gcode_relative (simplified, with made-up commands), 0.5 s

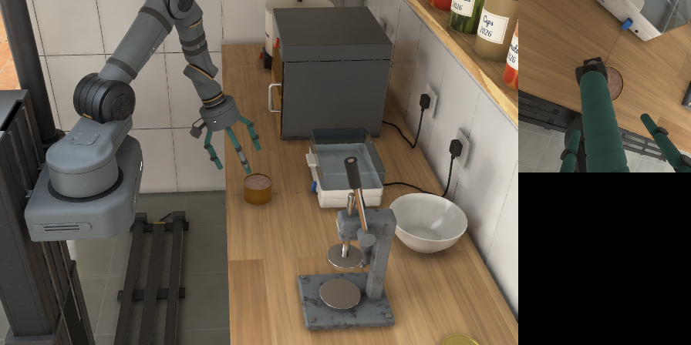R 405 364 114, 36 -12 -93, 89 -26 38, 128. Camera 348 -988 1020, 6 82 -57, 100 -7 0

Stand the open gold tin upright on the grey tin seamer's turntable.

G91 G1 X2.3 Y-0.5 Z-12.4 A0.1 B0.3 C0.0 S128.0
